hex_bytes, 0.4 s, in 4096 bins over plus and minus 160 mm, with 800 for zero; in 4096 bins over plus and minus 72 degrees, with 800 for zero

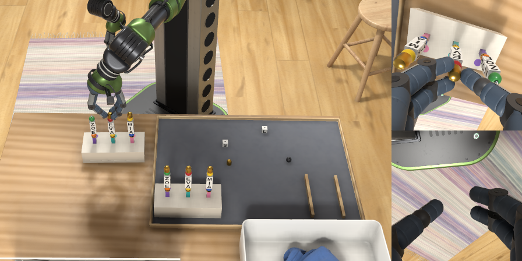R -288 1461 1844, -1 100 0, -62 0 -78, 27, tips 0 -23 145, 12 22 147, -12 22 147. L -217 1114 1107, 0 100 0, -98 0 -22, 5, tips 0 12 145, 12 -11 147, -12 -9 146. Base. Camera 2102, 2 73 68, 100 -2 0

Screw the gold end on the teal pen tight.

800800800800800800C8B8008008008008008008008008007DF7F4801809802C51FFF8007F17F480081D7F680080B7FA800800800
